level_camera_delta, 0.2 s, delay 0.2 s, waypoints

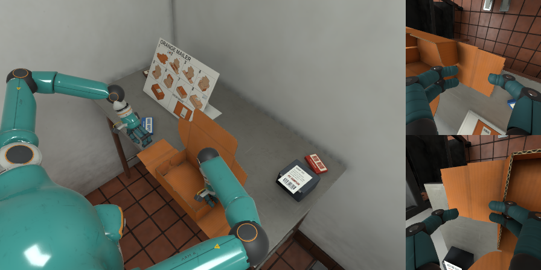R 80 899 455, 21 95 -23, -63 32 71, 49, tips 0 -33 130, 12 33 131, -12 34 131. L -234 875 731, 36 88 -30, -67 47 57, 48, tips 0 33 130, 12 -32 131, -12 -32 131. Base. Camera 972, 1 74 67, 100 -2 0

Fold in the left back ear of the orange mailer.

R500511499497499497506t500500500i500512503m500500501 L472513516497497498501t500501501i500500500m500500500 B500500500
